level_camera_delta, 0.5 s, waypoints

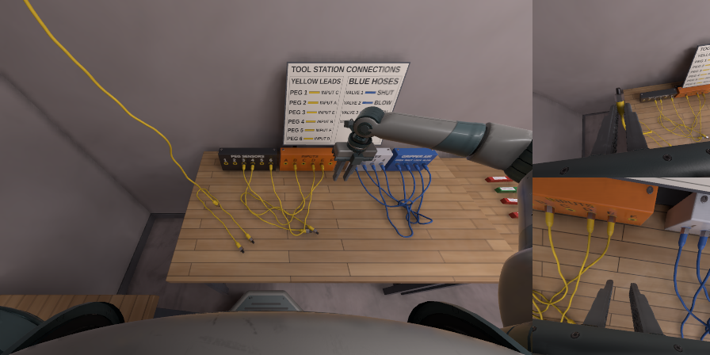R 297 584 454, 0 100 0, 100 0 0, 30. L -336 -9 376, 0 82 57, 100 0 0, 12. Base. Head 0 52. Camera 701, 0 79 61, 100 0 0

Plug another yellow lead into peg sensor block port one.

R500500500 L684507445490500499488 B500500500
